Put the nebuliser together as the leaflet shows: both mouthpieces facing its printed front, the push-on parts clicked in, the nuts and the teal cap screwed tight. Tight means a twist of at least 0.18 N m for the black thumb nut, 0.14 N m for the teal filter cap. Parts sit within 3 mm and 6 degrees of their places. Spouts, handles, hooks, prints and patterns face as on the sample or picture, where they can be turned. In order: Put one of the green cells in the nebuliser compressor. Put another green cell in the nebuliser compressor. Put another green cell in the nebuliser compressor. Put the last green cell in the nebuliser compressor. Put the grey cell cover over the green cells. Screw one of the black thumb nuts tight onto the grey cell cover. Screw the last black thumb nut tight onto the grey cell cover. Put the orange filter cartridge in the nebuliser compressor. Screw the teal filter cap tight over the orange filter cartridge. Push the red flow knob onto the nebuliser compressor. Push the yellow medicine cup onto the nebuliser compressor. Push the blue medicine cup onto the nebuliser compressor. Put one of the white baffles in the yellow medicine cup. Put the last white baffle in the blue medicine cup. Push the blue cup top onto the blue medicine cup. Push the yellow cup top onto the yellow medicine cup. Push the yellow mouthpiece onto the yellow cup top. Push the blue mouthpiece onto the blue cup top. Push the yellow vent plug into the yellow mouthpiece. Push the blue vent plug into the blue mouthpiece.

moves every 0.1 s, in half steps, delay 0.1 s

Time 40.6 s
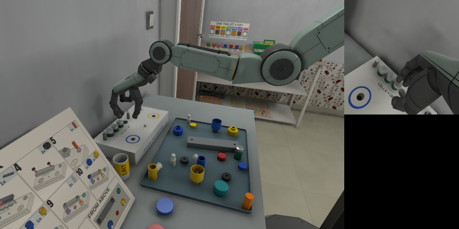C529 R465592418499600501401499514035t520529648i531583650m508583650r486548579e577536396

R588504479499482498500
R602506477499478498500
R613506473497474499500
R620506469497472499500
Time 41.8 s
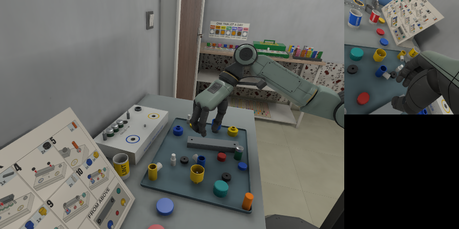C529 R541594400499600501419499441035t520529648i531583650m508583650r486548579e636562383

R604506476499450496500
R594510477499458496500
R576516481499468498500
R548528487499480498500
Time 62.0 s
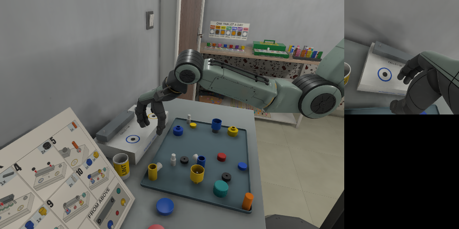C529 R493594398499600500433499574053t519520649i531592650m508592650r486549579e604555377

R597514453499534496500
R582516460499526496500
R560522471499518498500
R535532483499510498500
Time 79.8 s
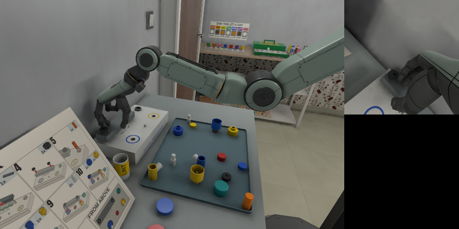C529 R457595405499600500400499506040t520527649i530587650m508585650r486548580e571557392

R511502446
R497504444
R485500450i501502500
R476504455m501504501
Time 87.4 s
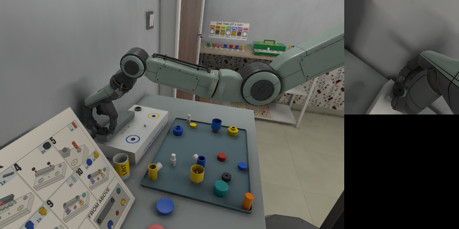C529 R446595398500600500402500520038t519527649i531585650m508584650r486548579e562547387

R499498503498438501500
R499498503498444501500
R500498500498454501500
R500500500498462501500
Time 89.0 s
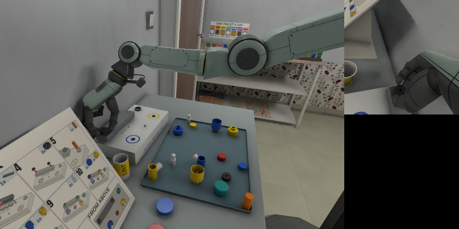C529 R447596398500600500413500451025t520534649i531579650m508577650r486548580e554530398

R500500500500534500500t500499500i500495500m500499500
R499500498500542500500t500503499i500499499m500498499
R502502499500548500500t502511497i499497498m500495497r500500497
R500502500501554502500t503519495i499494498m499491496r500500496
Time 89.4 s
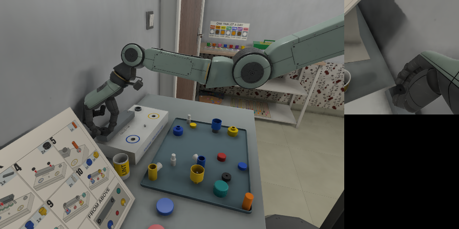C529 R446596398500600500403500476021t519534649i531575650m508575650r486548580e560543394

R500500500500558500500t503520494i499492498m499490496
R499500498502560499500r500500496
R499500498502560499500t503518495
R499500498502558499500r500500497
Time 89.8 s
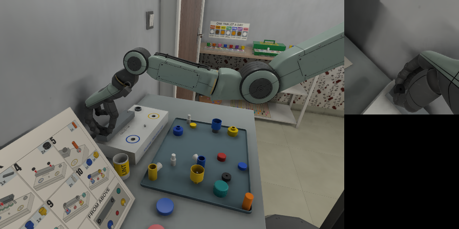C529 R447596398500600499402500520018t519537648i531574649m508574650r486548575e562548386

R500500500502558499500r500501497
R500500500502560499500
R500500500502560499500r500501497
R500500500501556497500
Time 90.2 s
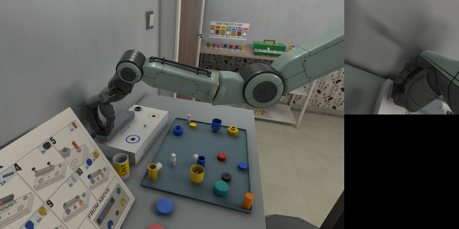C529 R447596398499600499417500556018t518537648i531574649m508575650r486549571e560546381

R501500502501546497500t506516495i498494498r500501497
R503500501500538500500t508518494i498494498m499488495
R503500503500536500500r500501498
R503500503500526500500t509518495r500501499
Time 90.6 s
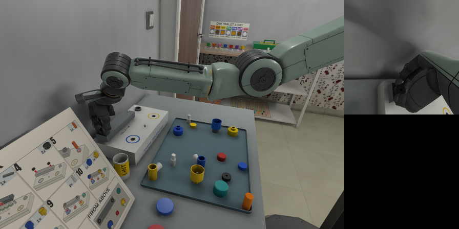C529 R446596398500600500442500581018t516537648i531572649m508576650r486550568e554535377

R501500502500512500500m500489496
R501498502
hold
R500500500
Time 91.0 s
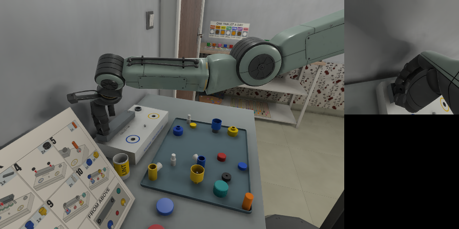C529 R446596398499600500452500587017t517537648i531573649m508574650r486551567e551529376

hold
hold
R500500500500498500500t504509498i499497499m500495498
R500500500500494500500t500499500i500499500m500499500
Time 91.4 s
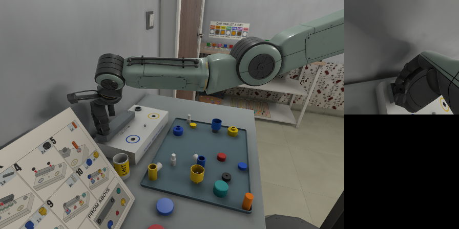C529 R446596398500600500451500587017t517537648i531573649m508574650r486551567e551529376

R502500499500494500500i500501500m500501500
R500500500500494500500
R500500500t501500500i500501500m500501500
R500500500500492500500t500499500i500501500m500501500
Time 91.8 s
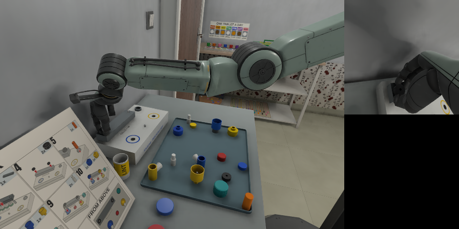C529 R446596398500600500447500585021t517535648i531574649m508575650r486551567e552532376

R500500500500476500500t500496500i500505500m500506500r500500501
R500500500500460500500t501491500i499510500m500511499r500498506
R501500502500450500500t502493500r500499506
R501500502498444501500t502497500m500505500r500499506
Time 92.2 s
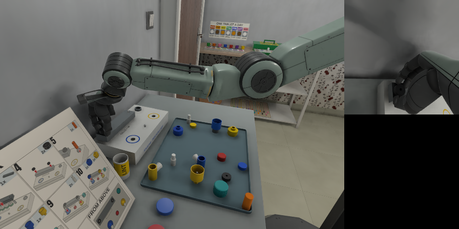C529 R446596398500600500434500575031t517531648i531579649m508581650r486551569e556539378

R500500500498438501500m500500501r500499506
R500500500500436500500r500499506
R500500500500438500500r500499504
R500500500498438501500
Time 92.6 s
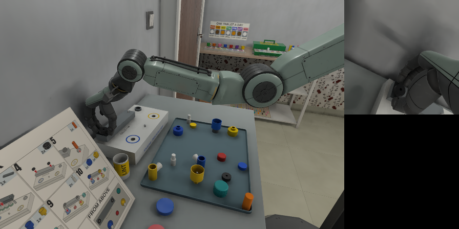C529 R447596398500600501405500532039t519527648i530585649m508585650r486549578e562548386

R501500502498438501500r500500501
R501500502498438501500
R500500500498440501500
R498498501498452501500
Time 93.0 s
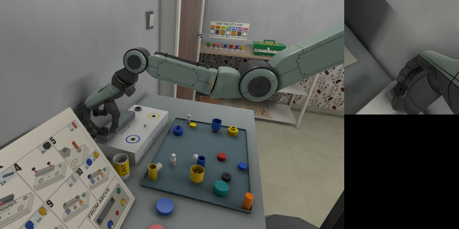C529 R447596398500600501401500485038t519527648i530585649m508585650r486549580e560543393

R500498500497476499500
hold
hold
R500500500
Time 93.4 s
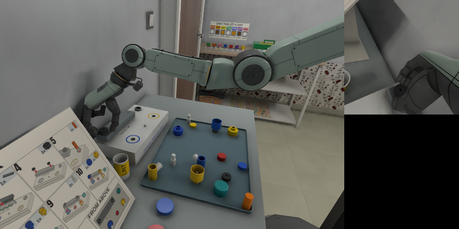C529 R447596398500600500405500469038t519527648i530585649m508585650r486549580e558540395

hold
R500500500500502500500t500502501i500499501m500496500
R498500501500506500500t500504501i500497501m500494500
R498502501t500504500i500496500
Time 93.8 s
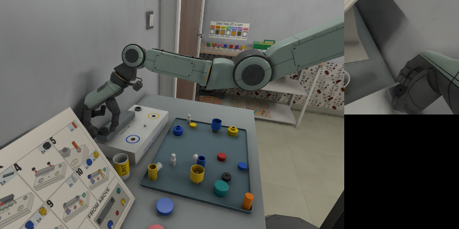C529 R446596398500600500404500472035t519529649i530584650m508582650r486549580e558540395

R500500500500498500500t500506500i500494500m501494500
R500500500500494500500t500506500i500494500m501495500
R501500502500498500500i500495500m500494500
R501500502500512500500t500500499i500494500m500494500
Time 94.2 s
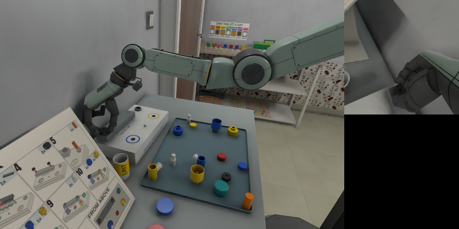C529 R446596398500600500405500470022t520534649i530577650m508575650r486549580e558539395

R500502500500532500500i500494500m500494500
R499502498500546500500t500505499i500498499m500498499
R502502499500552500500t502515497i500497498m499496497r500500497
R503502501500552500500t504522495i499495498m499493496r500500496
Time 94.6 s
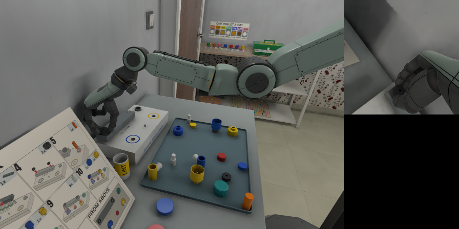C529 R446596398500600499400500495021t518534649i531574650m509573651r486549580e560544392

R500502500502552499500t505522494i499493498m499490496
R497502499502552499500m499489495r500500497
R497502499502552499500t507520494i498493497r500500497
R498500501502552499500t509520494r500500497
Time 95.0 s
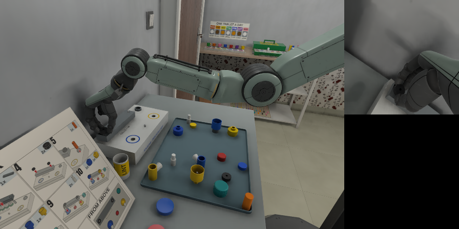C529 R447596398500600500407500538017t514537648i531572649m507573650r486549574e562547385

R499500503500554500500t511520495i498494498m500490496r500501497
R499500503500554500500r500501497
R499500503502552499500
R501500504502542499500t513520494r500501497
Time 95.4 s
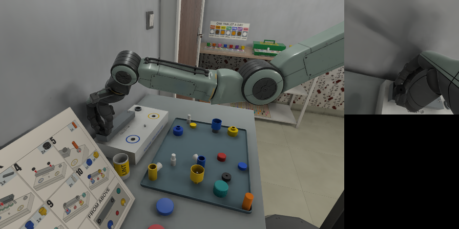C529 R446596398499600499425500567016t514537648i531571649m508574650r486550571e559543380

R502500506502524499500
hold
Rt515520494m499488495r500501498
hold
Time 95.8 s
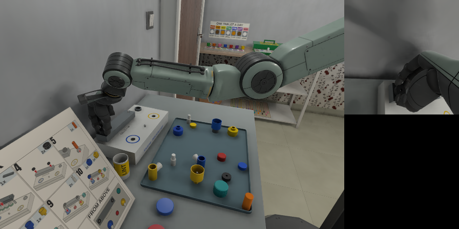C529 R446596398500600500435499576016t513538648i531571649m508574650r486551568e555538378

R502500506500500500500t509511497i499497499m500493497r500501500
R502500506500498500500t501501500i500499500m500499500r500499501
R502500506500496500500t500499500i500501500m500501500
R502500506500496500500m500501500
R504502505499496498500t501500500i499502500m500501500
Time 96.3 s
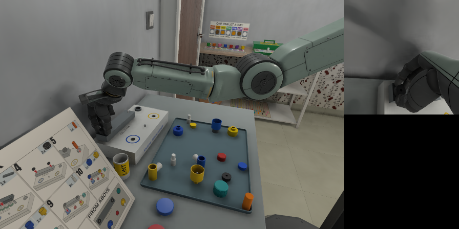C529 R446596398500600500433499575019t512535648i532572649m508575650r486551568e556539378

R502502499m500502500
Rt500497499i500504499m500505500
Rt503493500i500509500m500510500r500499505
R500500500t505492500i500512500m501510500r500499506
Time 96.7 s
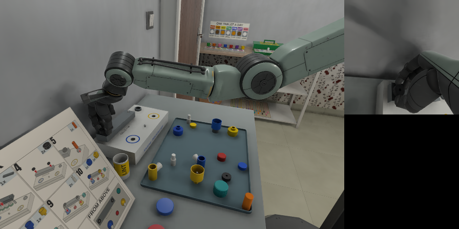C529 R446596398500600500432500574023t513534648i531575649m508577650r486550568e556539378

Rt505496501i500506501m501509500r500499507
R500494500r500499506
R500478500r500499505
R508464498m500498500
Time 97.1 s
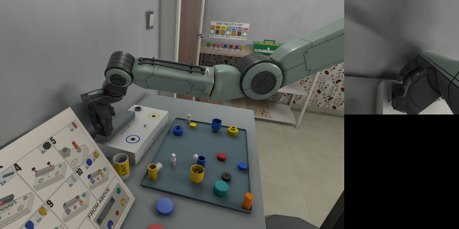C529 R446595398500600500432500574040t518527649i531584650m509588650r487549576e556539378

R527468492m500496500
R546480486r500500501
R559490482500498500500t501500500
R569500479
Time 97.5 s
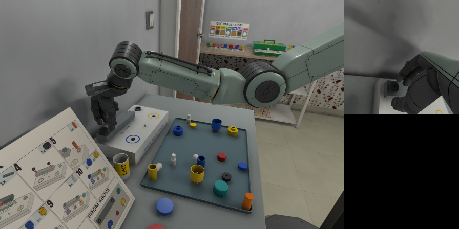C529 R453588396500600500432500574037t519528649i531584650m509585650r487548580e563550377

R575506479
R585508476499498498500
R594510473
R602512471499498498500
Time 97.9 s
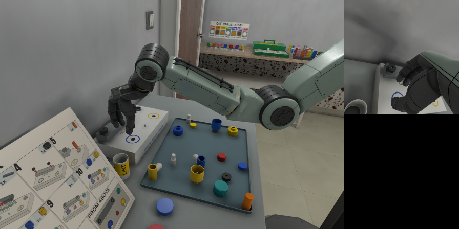C529 R471590391499600500431499573037t520528649i531584650m509584650r487548580e578565375

R610510468
R613512467499496498500
R615512467
R615512467501498496500
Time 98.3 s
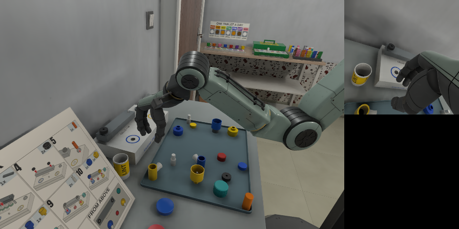C529 R495592384498600500430499571037t520528649i531584650m509584650r487548580e597578373

R613512467501498496500
R613512467499496496500
R615512467
R611510468499498498500
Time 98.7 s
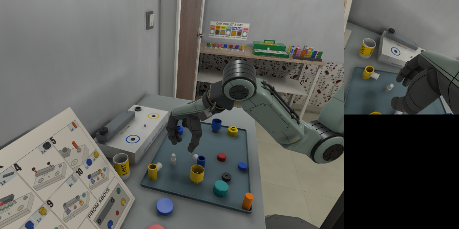C529 R516594378499600500428499570037t520528649i531584650m509584650r487548580e612584372

R608510469
R596514472499498498500
R581518477
R558524484
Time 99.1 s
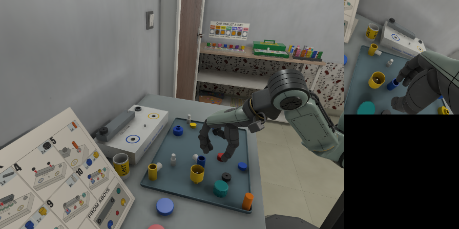C529 R540596371498600500427499569037t520528649i531584650m509584650r487548580e632589374

R531532491
R511528496
R502514499
R500504500
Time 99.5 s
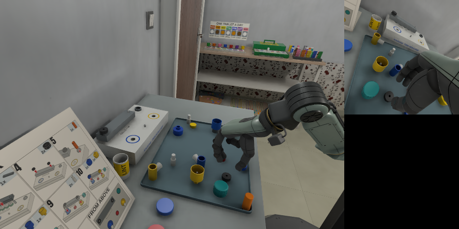C529 R548601369499600500427499569037t520528649i531584650m509584650r487548580e642590377

hold
hold
R500512500
R498526501
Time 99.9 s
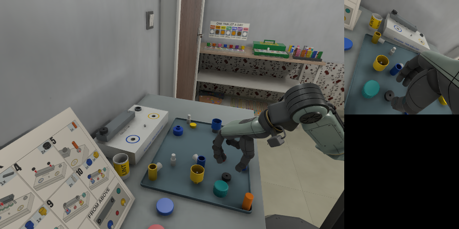C529 R548602369499600500427500569037t520528649i531584650m509584650r487548580e642590377

R498536501
R500538500
R502538499
R500534500
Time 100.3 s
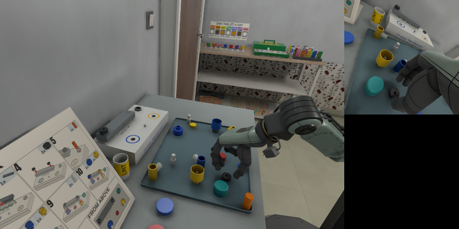C529 R548610369500600500427500569037t520528649i531584650m509584650r487548580e646590378

R500528500500498500500
R500520500
R500510500500500500500
hold
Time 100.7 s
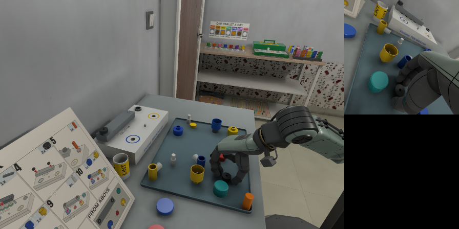C529 R548616369500600500427500568037t520528649i531584650m509584650r487548580e648590379

hold
R500500500500502500500t500504500i500497500m500497500
R501502502500504500500t500506500i500496500m500495500
R500502500500500500500i500496500
R500502500500496500500t500506499i500496500m500495500
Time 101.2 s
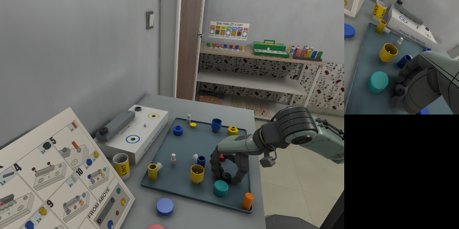C529 R548616369500600500428500569031t520531649i531581650m509581650r487548580e648590379

Rt500505499i500496500m500495500
R499502503500502500500t500505500i500496500m500495500
Ri500496500m500495500
R500500500t500498500i500496500m499500500
